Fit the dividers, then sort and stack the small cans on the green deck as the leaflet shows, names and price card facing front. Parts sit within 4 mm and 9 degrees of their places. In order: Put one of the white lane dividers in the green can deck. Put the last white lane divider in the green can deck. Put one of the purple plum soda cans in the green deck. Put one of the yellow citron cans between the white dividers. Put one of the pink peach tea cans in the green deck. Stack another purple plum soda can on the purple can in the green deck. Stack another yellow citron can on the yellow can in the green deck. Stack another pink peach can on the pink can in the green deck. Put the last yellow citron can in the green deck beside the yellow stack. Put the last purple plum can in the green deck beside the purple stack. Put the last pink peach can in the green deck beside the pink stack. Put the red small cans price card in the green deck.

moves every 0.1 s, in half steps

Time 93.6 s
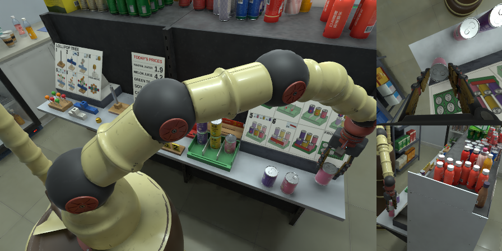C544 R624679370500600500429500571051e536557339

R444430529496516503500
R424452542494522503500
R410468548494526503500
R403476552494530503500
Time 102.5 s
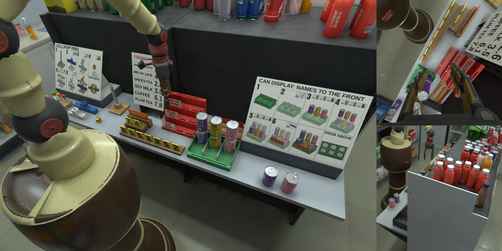C544 R464643446500600500484500599063e420498388

hold
hold
hold
hold
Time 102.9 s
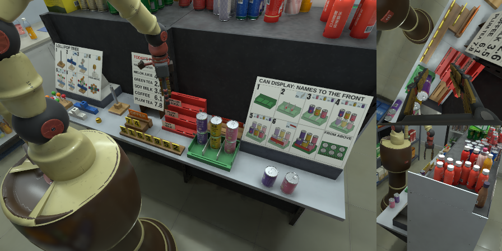C544 R464643447500600500484500599063e420498388

hold
hold
R486498504500496500540
R470498513500490498540
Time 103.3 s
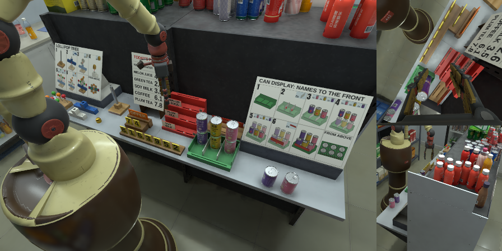C544 R462643447500600500482500598063e420498388

R445498527499482494540
R427496538499476494540
R410498547499472494540
R406498549499470494540
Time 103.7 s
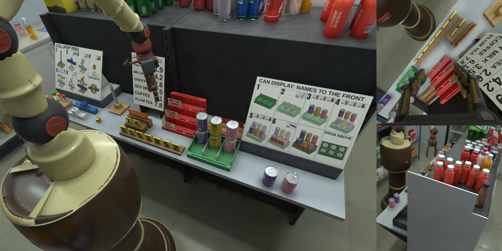C544 R447643456506600499466503594087e413498391

R405498549499468494533
R406498549499468494500
R405498549497470494500
R405498549497470494500
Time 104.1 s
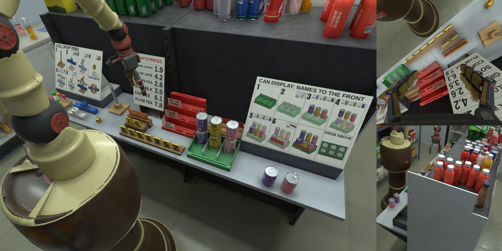C544 R427644467512599498446508584115e404498396

R405498551497468494500
R405498549497468494500
R405498551495470495500
R405498549495470495500
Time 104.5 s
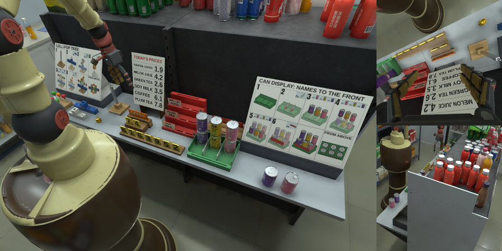C544 R409644477517599498431513571115e395501403

R405500549495470497500
R405498549495470497500
R407498553495470495500
R414498560495470493500
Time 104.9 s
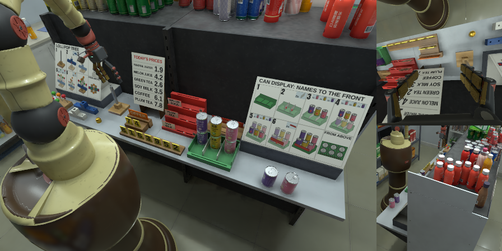C544 R387644489523597498417521551115e385506412

R432502571495472493500
R455502586495478495500
R487506595497484494500
R514506601499490494500
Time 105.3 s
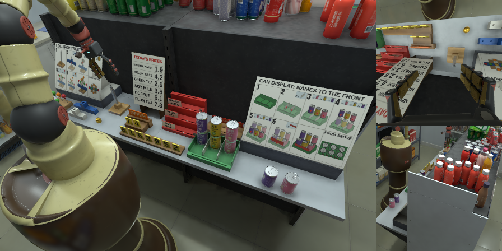C544 R379646508528596497411527537115e378515425

R536506598501494494500
R545508592503498493500
R549520579505498491500
R549536565502498490500
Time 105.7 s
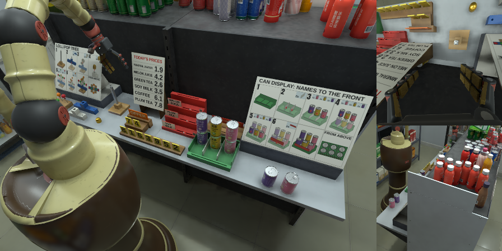C544 R388650527533594498412532536115e380527438

R543554540500498488500
R539566518498500488500
R535572501498500488500
R531572493498500488500
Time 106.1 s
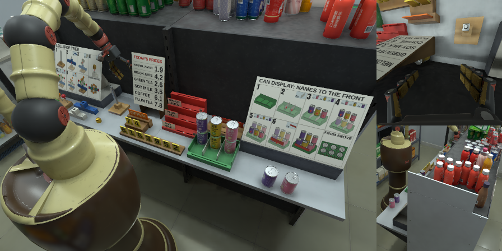C544 R395664532541591495415540534115e380540447

R529572489498498488500
R529570489496498488500
R523556490496500490500
R515536492499500494500
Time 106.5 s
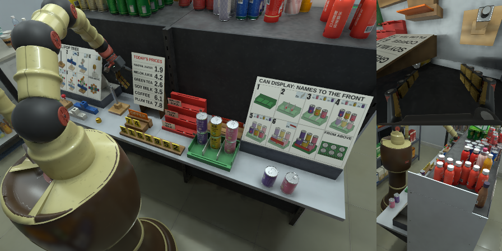C544 R400677531547588492418547533115e380552452

R507514495
hold
hold
R499496496
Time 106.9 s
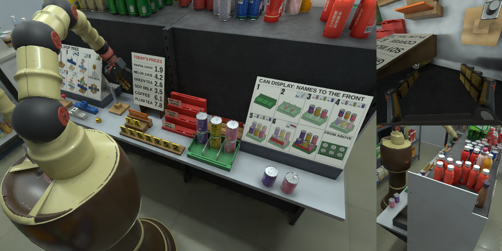C544 R401679530548588493418547533115e380553452

hold
hold
R514504496499502494500
R527514494498502486500
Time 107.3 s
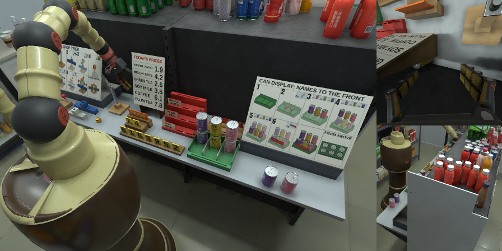C544 R403680530550586492420550533115e380554453

R539524492497502482500
R541524493499502482500
R543522491499502482500
R541518488500500486500
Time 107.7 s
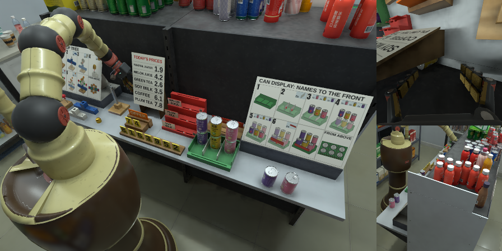C544 R410685530559580490426559534115e380562455

R538516484498500490500
R534510487499500492500
R532510487499500494500
R530510487501500496500
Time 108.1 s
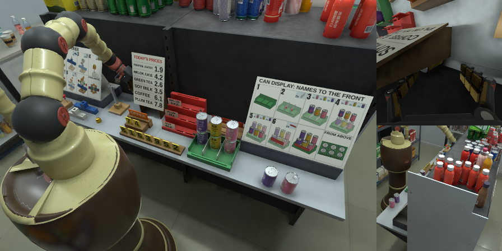C544 R419689527564576489430564533115e383565456

R530508487501500496500
R528506485499500496500
R526506486
R524506486499500496500
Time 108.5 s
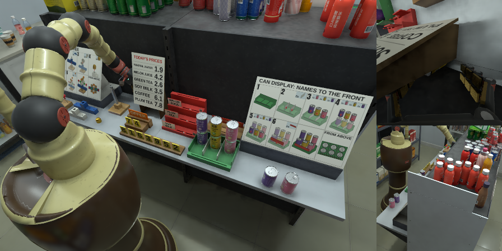C544 R424691525566575488432565533115e385566456

R515502492
hold
R500494498500500500500
hold
hold
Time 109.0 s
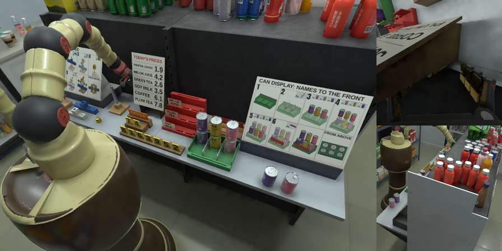C544 R426692525566574488432566533115e386567456

R503498495
R507500495
R509504494
R509504494502502500500
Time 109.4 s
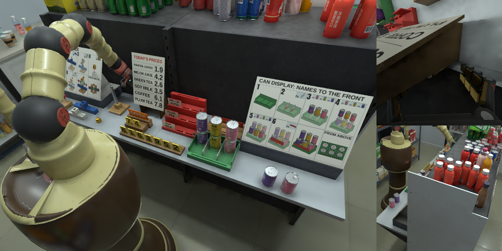C544 R427693524566574488432566533115e387567457

R507502495
R507500495
R509502494
R509504494
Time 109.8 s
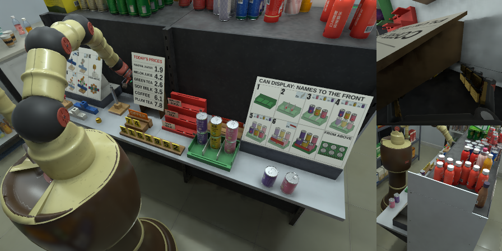C544 R429694524566574488433566534115e388568457

R509504494
R507502495502500502500
R507502493
R507500493
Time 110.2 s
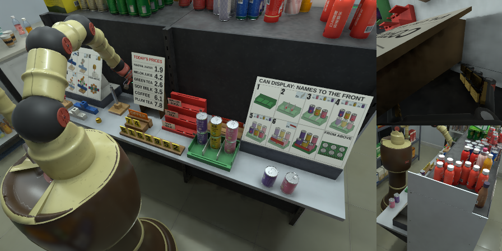C544 R430696523566574488432565534115e389568457

R505502493
R503502495
R503502495
R505500495
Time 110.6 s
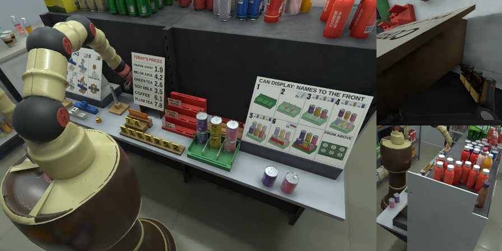C544 R431697523566574488432565534115e389569457

R505500495
R503500495
R503500495
R503500495
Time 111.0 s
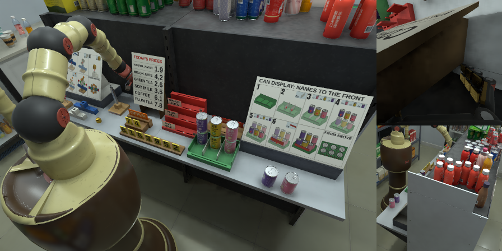C544 R432698523566574488432565534115e390570457

hold
R501498496500500500500
R499498496
R498498498
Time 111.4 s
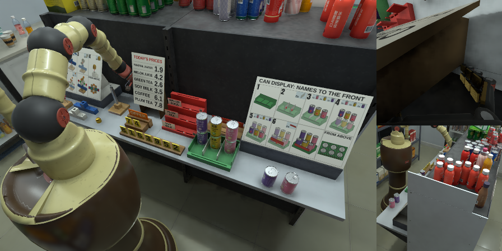C544 R432698522566574488433565534115e390570457

R496496499
R494494499
R494492499
R494492499
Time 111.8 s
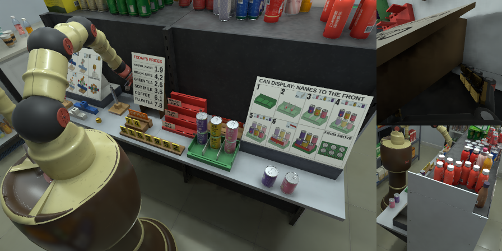C544 R431698523566574488433565534115e389570457

R494492501
R492492501500498500500
R492492501
R492492499
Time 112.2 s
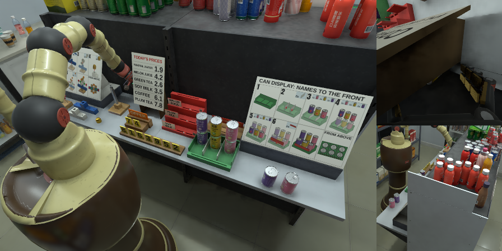C544 R430697524566574489432565534115e388570457

R494492499
R494492499
R492494501
R492494501502498500500
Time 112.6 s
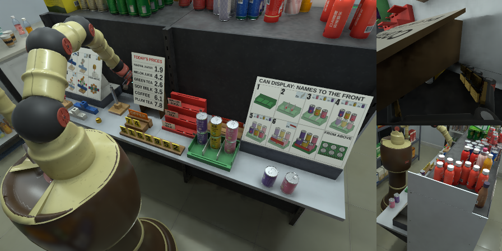C544 R428697524566574489432565534115e387570457

R492494501
R492494499
R492494499
R492494501500498500500
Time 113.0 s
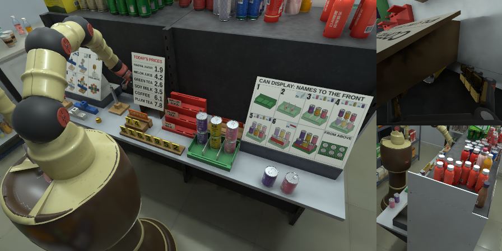C544 R427696525566574490432565533115e386570457

hold
R500496498500500500500
hold
hold
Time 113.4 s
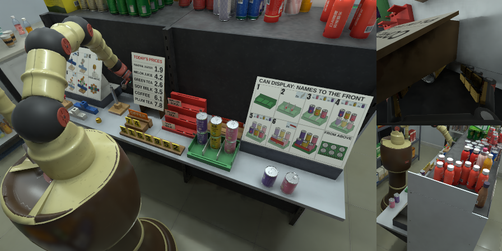C544 R426696525567574490432566533115e386570457

R499496496
R496496499
R492494499
R490494502500498500500
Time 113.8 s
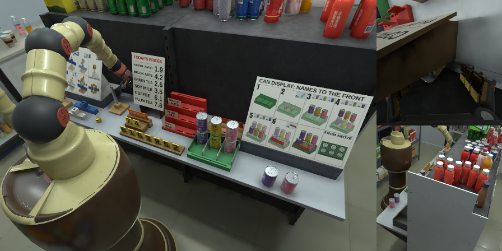C544 R425696526567574490432566533115e386570457

R490494502
R492494501
R492494501
R492496501
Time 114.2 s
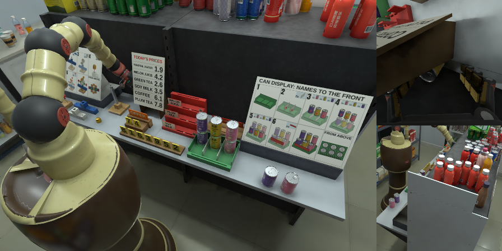C544 R423695527567574490432566532115e385570457

R490496502
R490496502
R492494501
R494494499
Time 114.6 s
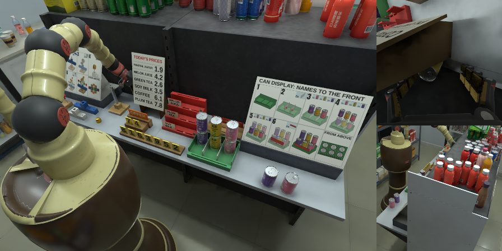C544 R421695528567574490432566532115e383571457

R494496499
R494496499
R494496499
R494496499
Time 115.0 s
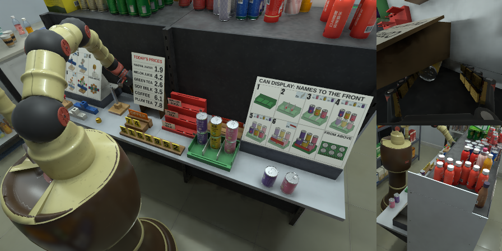C544 R420695528567574490432566532115e383571457

R494496499
hold
hold
R502496498502500500500
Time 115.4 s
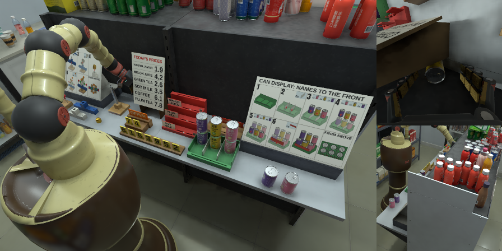C544 R419695528567574490432566532115e382572458

hold
hold
R499494496500500498465
R501492496
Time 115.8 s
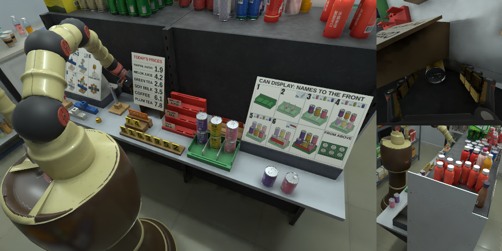C544 R420695528567573491432566533115e382572457

R501488496500498498500
R502486498497500496500
R502486498497500494500
R502488498
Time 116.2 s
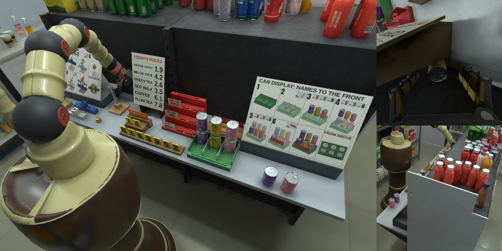C544 R420694528569572490434568531109e382572458

R501488496499500496500
R501488496
R501492496500500498500
hold
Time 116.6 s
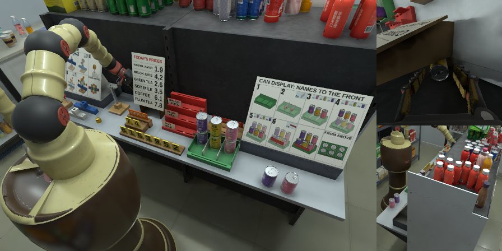C544 R420692528570570489435569531080e381572458

hold
R499496496
R499496496500500500490
hold
R501496496498502498500
R501496496497502496500
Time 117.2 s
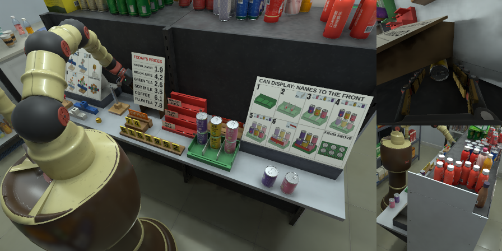C544 R420692528571570488436570531079e381572458

R501498496497502496500
R501496496498500498500
R501496494
hold
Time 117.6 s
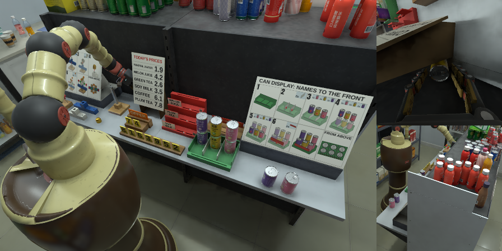C544 R420692528571569487437571530070e381574458

R499496496500500500470
hold
hold
hold
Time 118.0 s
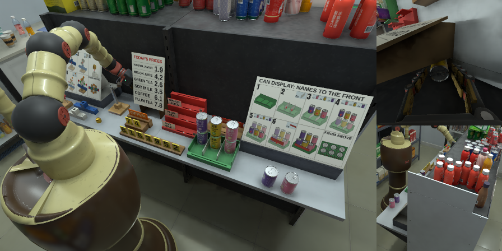C544 R420692528571569487437572530070e381574458

hold
hold
hold
hold
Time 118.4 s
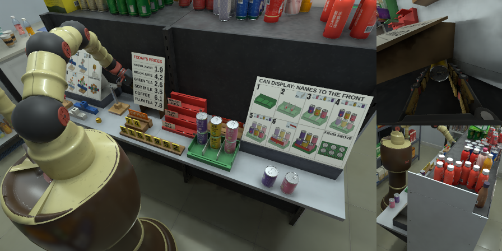C544 R420692528571569487437571530051e381574458

hold
hold
hold
hold
R501492496
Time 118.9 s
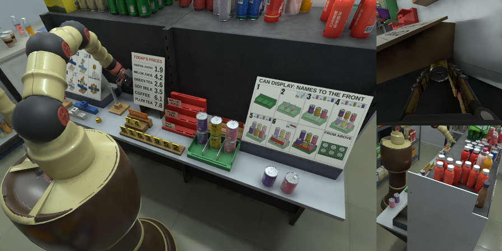C544 R420692528571569487437572530051e381574458

R501488496502500500500
R501484496
R499482496
R499482496
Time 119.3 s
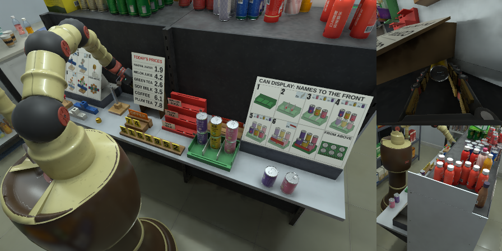C544 R420691528571569487436571530051e381572458

R499482496
R499484496
R499482496
R499482496500498498500
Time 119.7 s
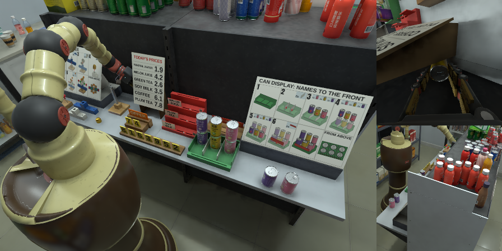C544 R420688528571569487437571530051e381570457

R500482498
R499484496
R497482496
R497482496
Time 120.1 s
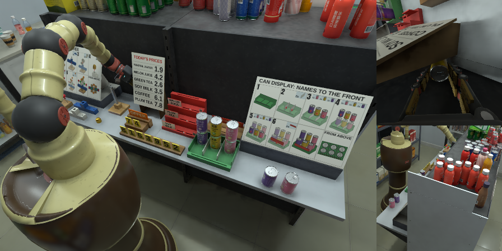C544 R420685528572569488437572530051e381568457

R499484496
R499484496
R499484496502500500500
R499482496
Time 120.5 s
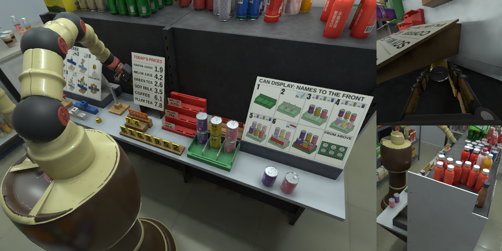C544 R420683528572569488437571530051e381566456

R499482496
R498482498
R498484498500500498500
R499484496
